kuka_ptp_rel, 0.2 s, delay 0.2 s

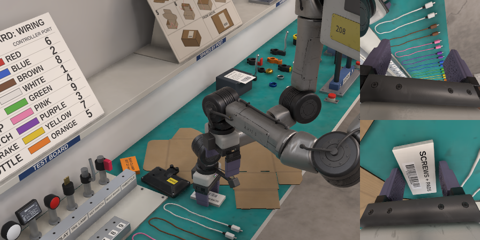R joints 4 -6 5 80 -6 -83 51, 414 -217 813, 0 0 -100, 82 57 0, 62. L joints 50 4 -74 87 49 -97 75, 442 -78 1038, 0 0 -100, 0 100 0, 94. Torso joints 569. Base. Camera 989 878 1816, -35 -79 -51, -90 44 -5

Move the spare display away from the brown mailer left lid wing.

R: PTP_REL {A1 -0.33, A2 2.08, A3 -1.26, A4 6.58, A5 2.21, A6 -6.46, A7 -6.12}
